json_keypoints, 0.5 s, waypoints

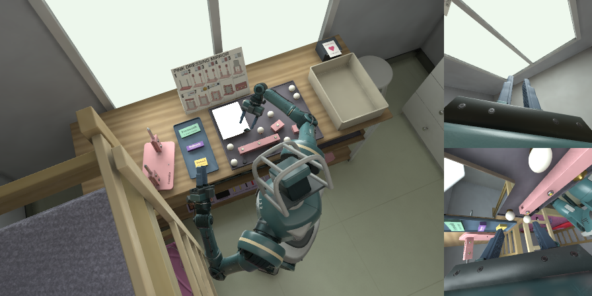R 401 -401 136, 5 71 -70, -100 6 0, 60. L 390 47 519, 42 -78 46, 24 58 78, 20. Base. Camera 27 406 1800, 24 -34 -91, -89 -46 -6
{"right": {"points": [395.4, -486.1, 219.9, 441.2, -403.5, 135.7, 360.9, -398.4, 135.5]}, "left": {"points": [340.0, 140.6, 464.0, 395.1, 58.5, 535.0, 385.6, 34.9, 503.7]}, "base": [0.0, 0.0, 0.000]}

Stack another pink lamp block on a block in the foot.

{"right": {"points": [395.4, -486.0, 219.9, 441.1, -403.4, 135.6, 360.8, -398.3, 135.4]}, "left": {"points": [339.5, 141.1, 464.1, 394.6, 59.1, 535.1, 385.1, 35.5, 503.7]}, "base": [0.0, -1.0, -0.267]}
